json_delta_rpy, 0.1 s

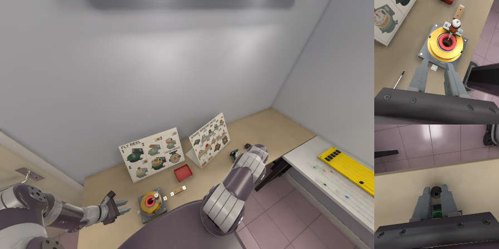R 226 -674 34, 0 -1 -100, -3 100 -1, 21. L 325 169 175, 15 -57 -81, -96 -27 1, 34. Base. Camera 15 -40 950, 65 -33 -69, -45 -89 0

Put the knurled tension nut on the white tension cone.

{"right": {"position": {"x": 2.6, "y": 18.9, "z": 8.9}, "rotation": {"roll": -0.1, "pitch": -0.1, "yaw": 4.8}, "grip": 0.00}}
